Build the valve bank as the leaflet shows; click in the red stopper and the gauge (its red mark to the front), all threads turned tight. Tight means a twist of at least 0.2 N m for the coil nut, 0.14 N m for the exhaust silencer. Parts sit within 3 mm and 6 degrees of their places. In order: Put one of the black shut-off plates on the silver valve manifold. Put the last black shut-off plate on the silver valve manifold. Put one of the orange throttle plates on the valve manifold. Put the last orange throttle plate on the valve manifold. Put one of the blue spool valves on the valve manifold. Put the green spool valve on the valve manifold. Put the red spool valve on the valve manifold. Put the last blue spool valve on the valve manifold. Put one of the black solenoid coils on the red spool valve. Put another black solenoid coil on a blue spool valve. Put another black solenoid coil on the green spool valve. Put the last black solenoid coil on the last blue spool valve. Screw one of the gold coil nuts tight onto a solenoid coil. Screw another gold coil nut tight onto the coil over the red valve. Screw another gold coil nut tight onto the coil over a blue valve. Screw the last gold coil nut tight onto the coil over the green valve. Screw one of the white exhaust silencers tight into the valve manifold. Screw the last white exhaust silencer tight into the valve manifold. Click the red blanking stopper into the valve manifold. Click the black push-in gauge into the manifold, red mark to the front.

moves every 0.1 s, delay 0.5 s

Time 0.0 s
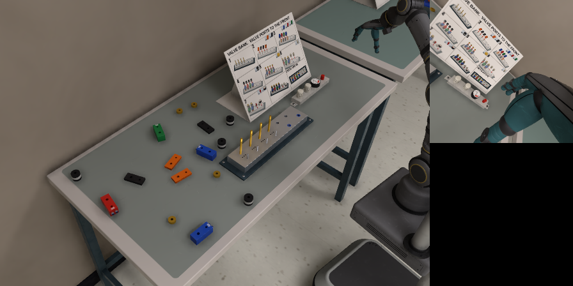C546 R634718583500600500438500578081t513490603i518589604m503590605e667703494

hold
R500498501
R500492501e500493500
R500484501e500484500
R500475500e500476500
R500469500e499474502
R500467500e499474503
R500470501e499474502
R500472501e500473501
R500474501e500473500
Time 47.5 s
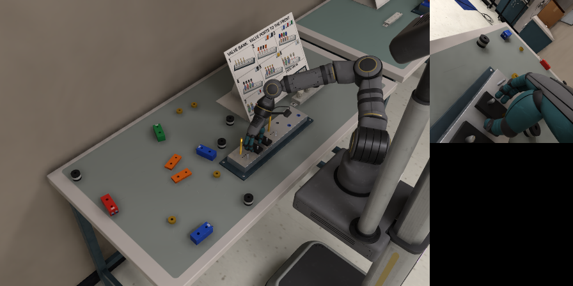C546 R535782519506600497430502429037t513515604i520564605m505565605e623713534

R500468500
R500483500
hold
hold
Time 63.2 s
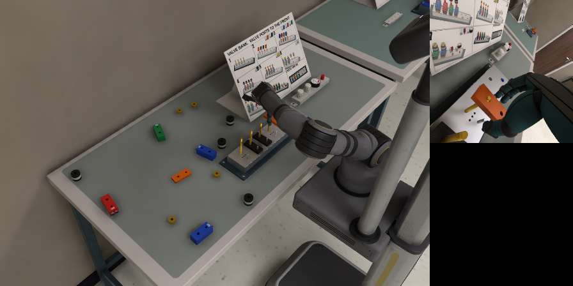C546 R553769538499600500568500574042t513512604i520566606m505566605e565702446

Ri500501500
Rt500499500
hold
hold
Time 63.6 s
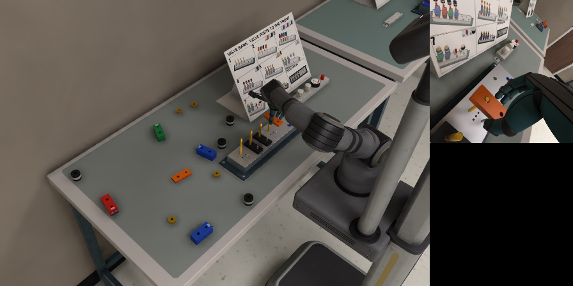C546 R554769538484599498565512575034t513516604i520563605m505564605e570696447

Rt500506500i500494500m500495500
Rt500511500i500490500m500490500
Rt500508498i499496499m500497499
Rt500500499i500499500m500501500
Rt501512497i499494498m500495498
Rt502523493i499487497m499488496
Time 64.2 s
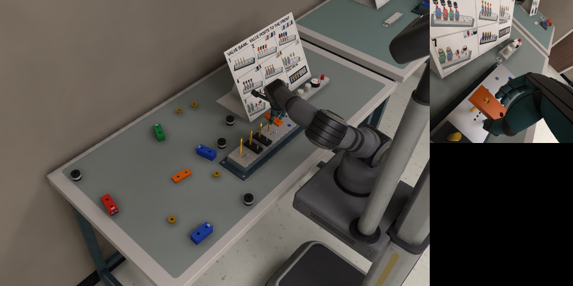C546 R554769538482598498564513576035t513515605i520563605m505563605e571695447

Rt503531488i498483495m499484494
hold
Rt503530488
hold
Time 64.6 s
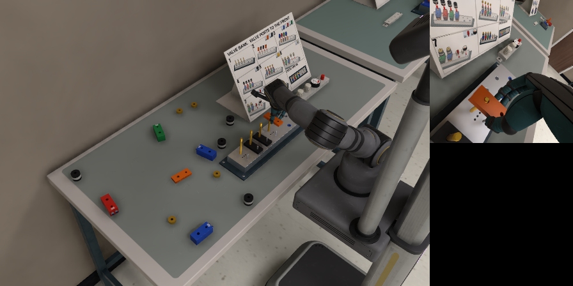C546 R554769538482598498564513576027t513520604i520559605m505560605e571695447

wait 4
R500500501500501499500
R500499501500501497500
R499498501500502494500
R499498501500502492500
R499498500501502492500
R499498500501502492500
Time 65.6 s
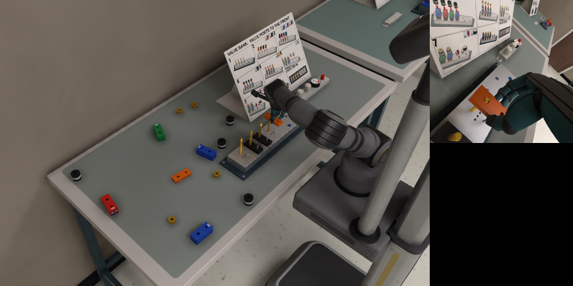C546 R554769538482598498564513576024t513521604i520558605m505558605e571695447

R499498500501502492500
R499498501500502492500
R499499501500502494500
R499499501500501496500
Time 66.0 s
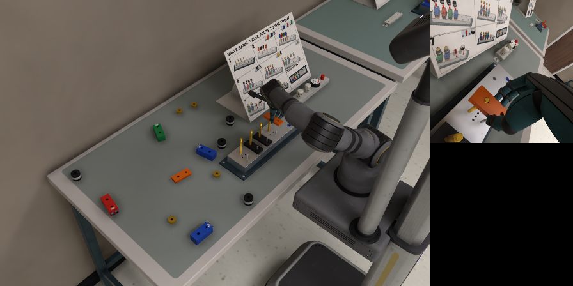C546 R554769538490599499567508574024t512521604i520558605m505558605e568698447

hold
hold
hold
R500501501
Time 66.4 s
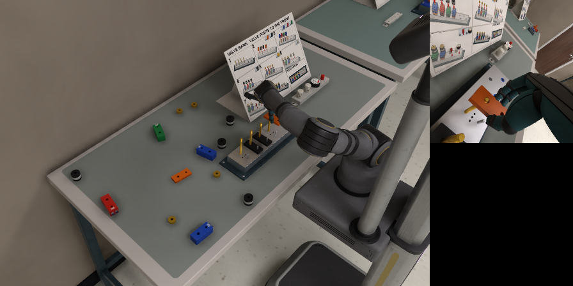C546 R553768538498600500569501573024t512521604i520558605m505558605e566702447

R500503501
R501505501501500500500
R501507501
R501507501
R501507501
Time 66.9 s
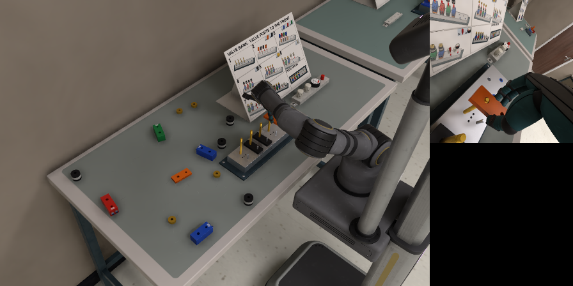C546 R553768538500600500569500572024t512521604i520558605m505558605e565702447

R501507501501500500500
R501507501
R500505501
hold
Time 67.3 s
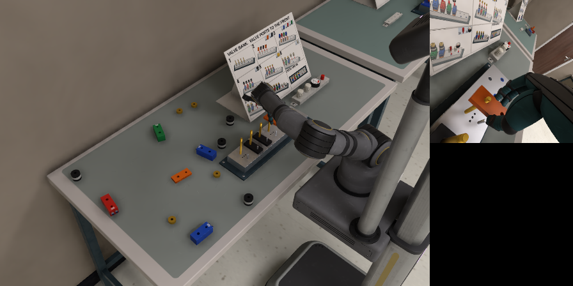C546 R553770538500600501569499572024t512521604i520558605m505558605e565703446

hold
hold
R501509501501500501500
R501517501
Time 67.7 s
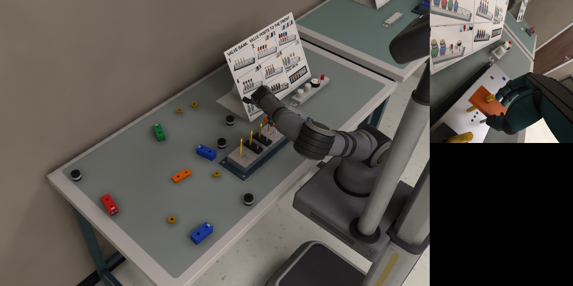C546 R553773538500600502569499572024t512521604i520557605m505558605e564704446

R501522501501500502500
R500521501
R500519501
R501517501
R501515501
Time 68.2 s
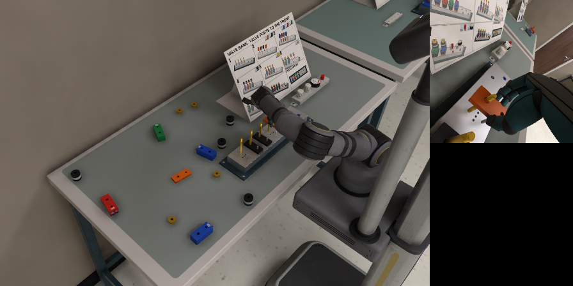C546 R553774538500600502569499572024t512521604i520557605m505558605e563705446

R501513501
hold
R500504501
hold
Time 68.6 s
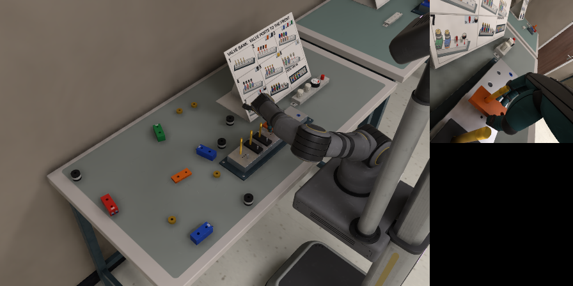C546 R553781538498600503569499572024t512521604i520557605m505558605e562707447

hold
Rt502516496i499492498m500493498
Rt500499500i500499500m500499500
Ri500501500m500501500
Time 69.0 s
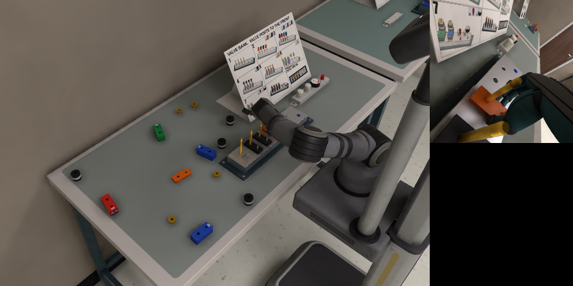C546 R553785538498600503569499572024t512521604i520557605m505558604e561709447

Rt500499500i500502500m500502500
Rt500499500i500502500m500502500
Rt500498500i500503500m500503500
Rt500494500i500504500m500505500
Ri500503500m500504500
R501494501t501492500i500504500m500504500
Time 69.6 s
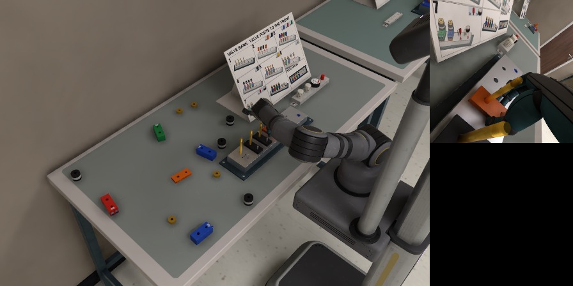C546 R553785538498600503569499572029t512519604i520560605m505560605e561709447

R501485501m500501500
R501470501t500498500
R500455501t500501500e511487492
R500447500t500502500e513485492
R498447499
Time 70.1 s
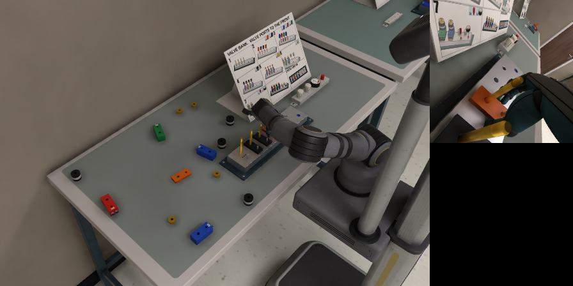C546 R553785538498600503569499572038t512513604i520564605m505565605e561709447

R491454494500497499500
R478462486500493499500
R463473476500487499500
R448483467500481499500
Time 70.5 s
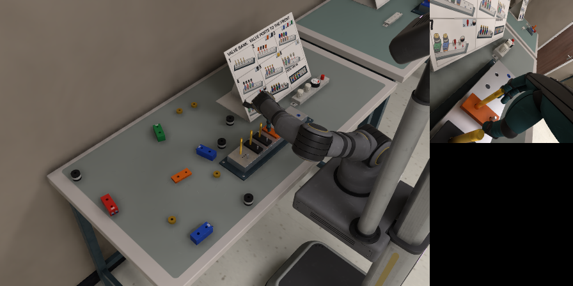C546 R553773538498600503569499572041t513512604i520566605m505565605e564705445

R438494462500475499500
R432504460499470499500
R430512461499467499500
R430518463499465499500
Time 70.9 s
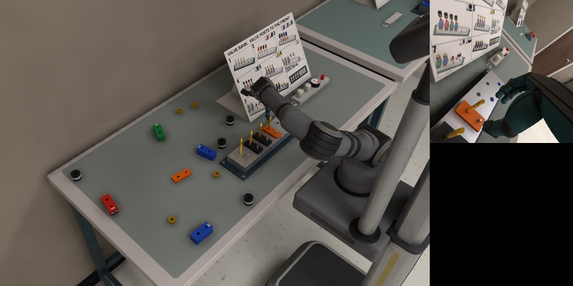C546 R548759534499600503564498577041t513512604i520566605m505565605e569701442

R429522465499463500500
R429526466499462500500
R429529468499461500500
R430531469499461500500e484513511
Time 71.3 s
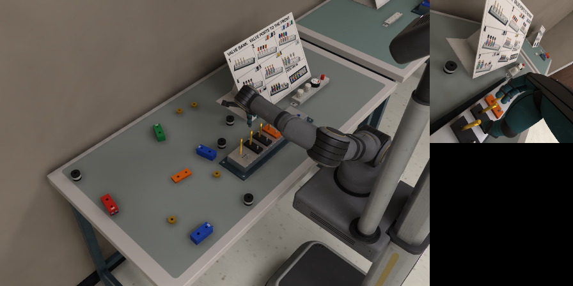C546 R526759521500600503538498593041t513512604i520566605m505565605e572701438

R431533471499462500500e481516514
R433534472499463501500
R439535475499467501500
R448534480499472501500
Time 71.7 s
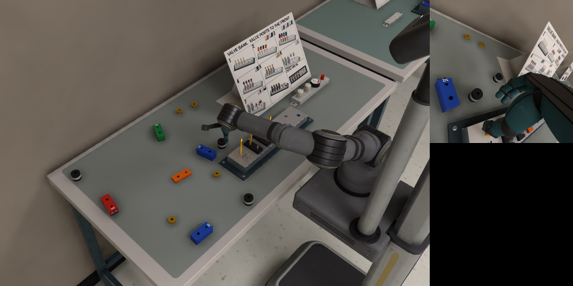C546 R503767509500600502496498600041t513512604i520566605m505565605e569704438

R461531485499479501500
R475527491499486501500
R487520496
R495512500499497501500
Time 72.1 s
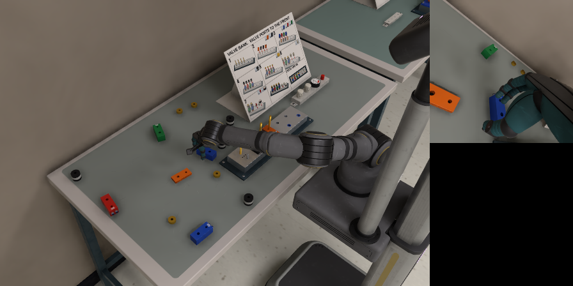C546 R481778499501600501455499590041t513512604i520566605m505565605e563709444

hold
hold
hold
R502506500500501500500
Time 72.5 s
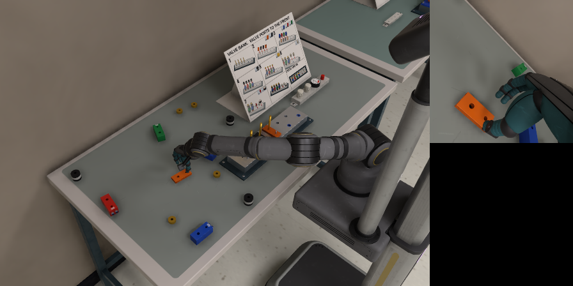C546 R470787495501600501439500579041t513512604i520566605m505565605e558715449

R503512498500502500500
R504517498
R503516499499502500500
R502511500
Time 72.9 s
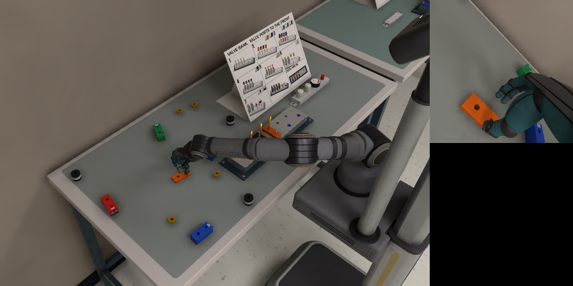C546 R470788495500600500438500579041t513512604i520566605m505565605e557716449

hold
hold
hold
R500500501500501500500t500503500i500497500m500498500
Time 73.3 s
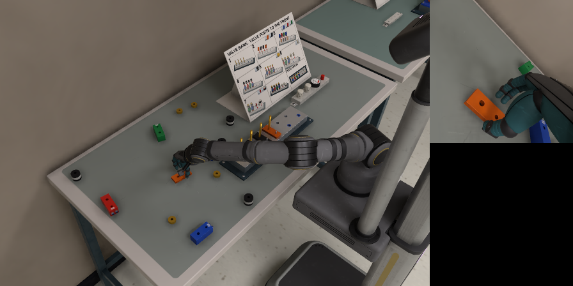C546 R470793494500600500440500580041t513512604i520566605m505565605e557718448

Rt500508500i500492500m500492500
Rt500512500i500488500m500489500
Rt500504500i500498500m500499500
Rt501512497i499495498m500496498
Rt502522493i498491497m500491496
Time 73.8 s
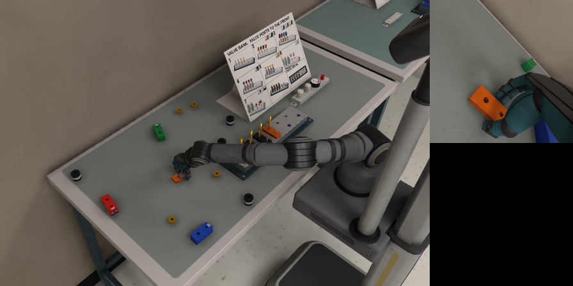C546 R471794494500600500440500580040t513513604i520565605m505565605e557719448

Rt502526491i498487496m500487495
R501497501
R502490501500501500500t502525491i499485496m499486495
R505480501500503500500i499486496
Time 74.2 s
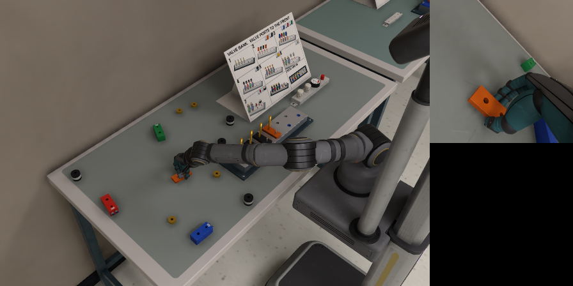C546 R470794494500600500441500581027t513520604i520559605m505560605e557719448

R513469502500509500500
R522462504500517500500
R535457506500528500500
R546454508500537500500e519487476
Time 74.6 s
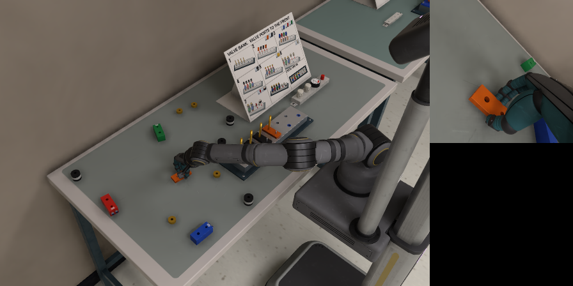C546 R471794494500600500441500581024t513522604i520558605m506559604e557719448

R557453510500543500500
R564453511500547500500
R569456514500549499500
R571460517500550499500
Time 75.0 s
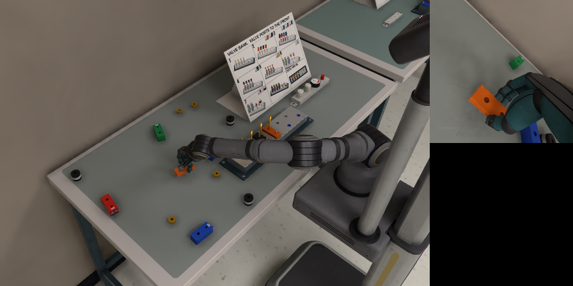C546 R476783495500600500455500589024t513521604i520558605m505558604e560713444

R569468520500548499500
R565476521500545499500e504496498
R556489521500539498500
R545500519500532498500
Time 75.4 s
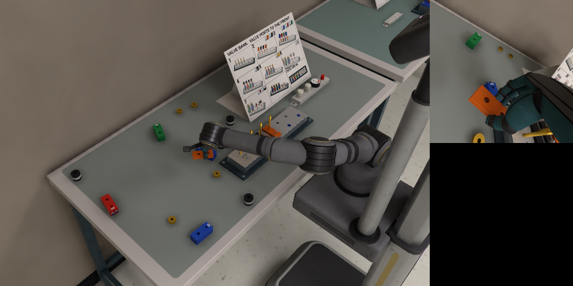C546 R496768498499600499503501600024t513521604i520558605m505558604e567708437

R531510515500522499500
R519515510500514499500
R509512505
hold
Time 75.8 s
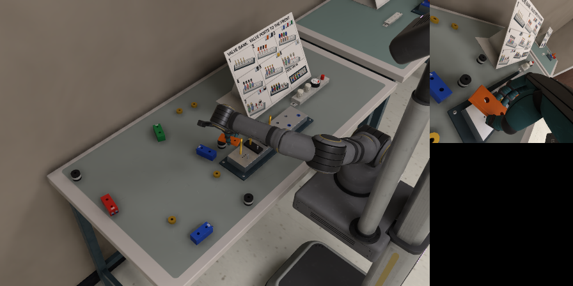C546 R517759505499600500552501585024t513521604i520558605m505558604e570705436

hold
hold
R501500501
R501502501500499501500
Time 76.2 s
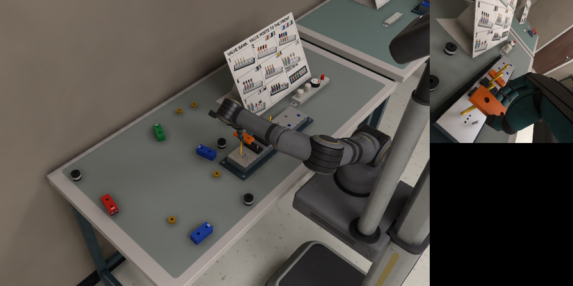C546 R525763508500600500568500573024t513521604i520558605m505558604e569707436

R501505502500499502500
R501506502
R501507501501499502500
R501507501
R501507501
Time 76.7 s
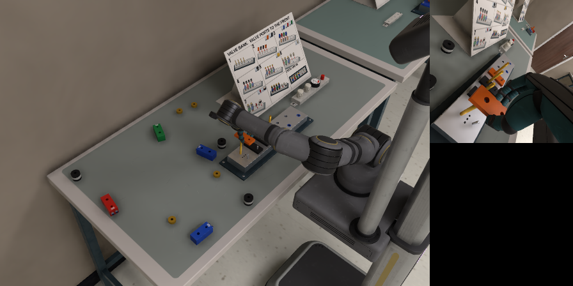C546 R526764509500600500569500573024t513521604i520558605m505558604e568707436

hold
hold
hold
hold
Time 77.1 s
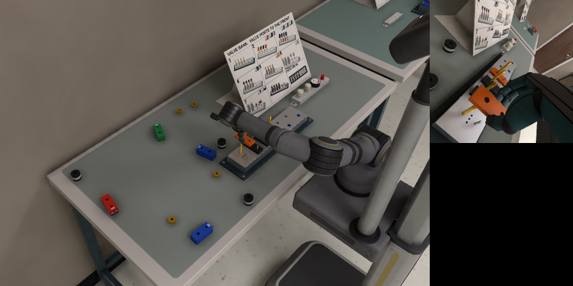C546 R526766509498600501568501574024t513521604i520558605m505558604e569708435

R500501501
R500504501500500501500t502526490m500488496
R500506501500500502500
R500507500
R500506500500499502500
R499506500501499502500
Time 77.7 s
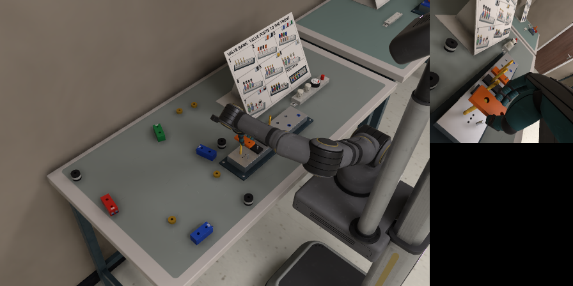C546 R526767509497600501568501574024t513521604i520558605m505558604e569708435

R499505501
hold
R500501501500500501500
hold
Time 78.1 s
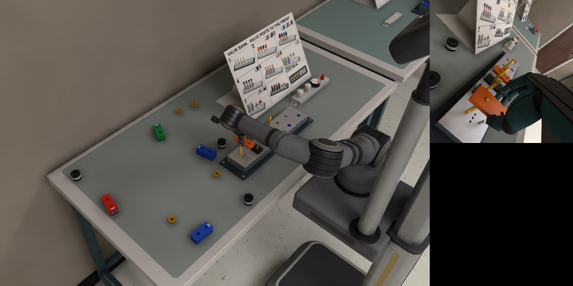C546 R526769509496600501568502574024t513522604i520558605m506559605e569709435

hold
hold
R499510501
R499521501
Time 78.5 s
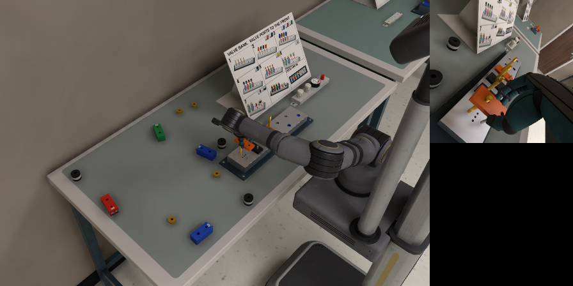C546 R526771509494600502567502574024t512522604i520558605m506559605e569709434

R499531501
R500534501
R500531501
R500524501
R500515501
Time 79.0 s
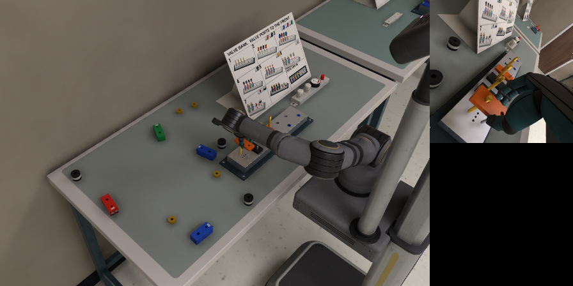C546 R526772509494600502567503574024t512522604i520558605m506559605e569710434

hold
hold
hold
Rt502520494i499490498m499490497
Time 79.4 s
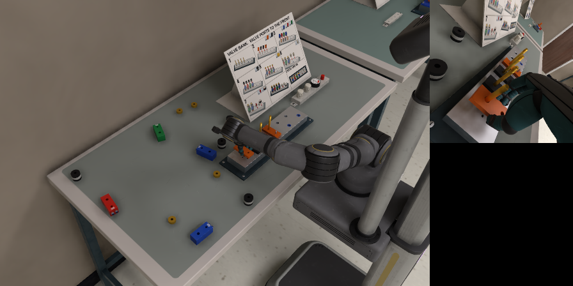C546 R525782509494600502567503574024t513522604i520558605m506559605e567714434

R500499501t501507498i500497499m500496499
Rt500499500i500501500m500501500
Rt500499500i500501500
Rt500498500i500501500m500502500
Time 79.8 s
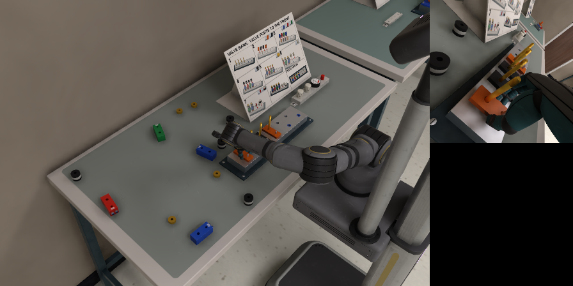C546 R526785509494600502567503574024t513522604i520558605m506559605e567714434

Rt500498500i500502500m500502500
Rt500495500i500504500m500504500
Ri500504500
R500494502t500494500i500505500m500505500
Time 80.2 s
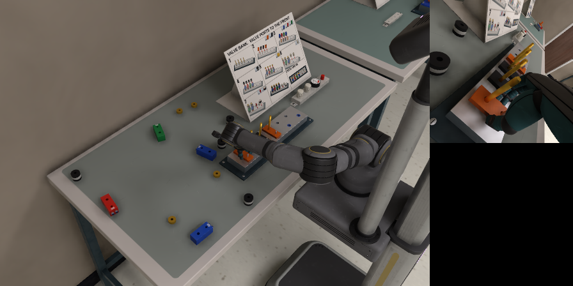C546 R525785508494600502567503574027t513520604i520560605m506560605e567714434

R500485501t500496500i500503500m500502500
R500469501t500498500i500501500e506490499
R501454501e509484499
R500446500
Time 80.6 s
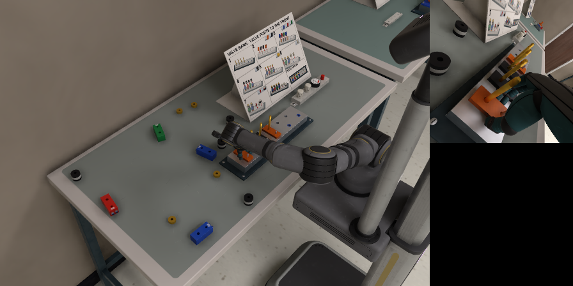C546 R525785508494600502567503574034t513517604i520563605m506563605e567714434

R499448499500499500500
R495458491500495499500
R488471479500490499500
R479484464500482498500
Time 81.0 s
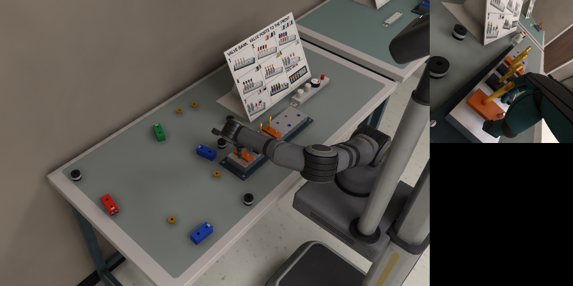C546 R525779509494600502567503574041t513513604i520566605m506566605e568711434

R471496450501474498500
R466506440501467498500
R462512433501462498500e522506478
R461516429501459498500
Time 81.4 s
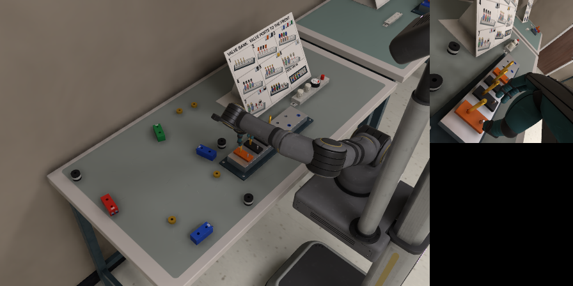C546 R524763507494600502565503576041t513513604i520566605m506566605e572706433

R461518427501456498500
R463519427500455498500
R465520427500453498500
R466522428500454498500
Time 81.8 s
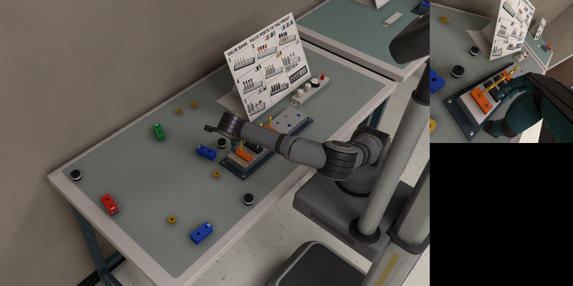C546 R515761490496600501540500592041t513513604i520566605m506566605e579706427

R469523429500455499500
R473525436499460499500e501508495
R478527446499467499500
R484527461499476500500
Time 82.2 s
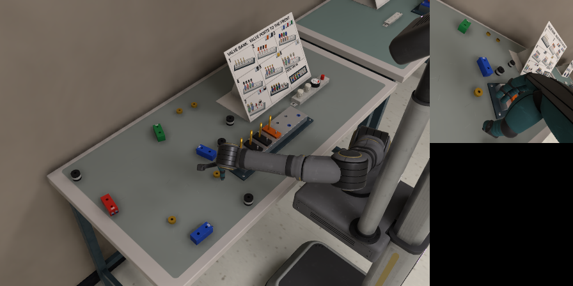C546 R502767466498600501491499600041t513513604i520566605m506566605e584707422

R490526476499484500500
R495520488
R498511496499496500500
hold
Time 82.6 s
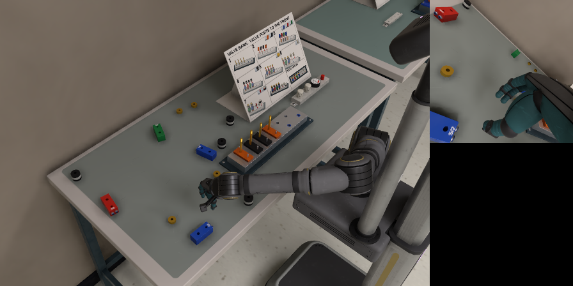C546 R493775443500600501445499583041t513513604i520566605m506566605e585710421

hold
R500500501
hold
R500501501
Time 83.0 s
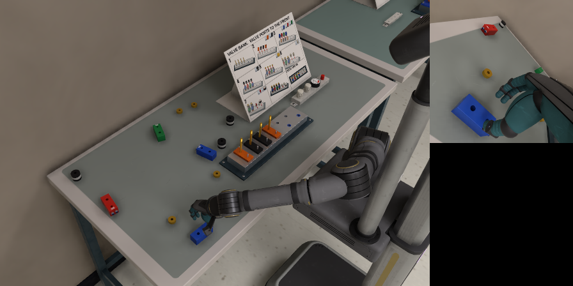C546 R489783434500600501431500572041t513513604i520566605m506566605e584713420

R502508500
R503517498499501500500
R503523498
R502523499
R500516501500500501500
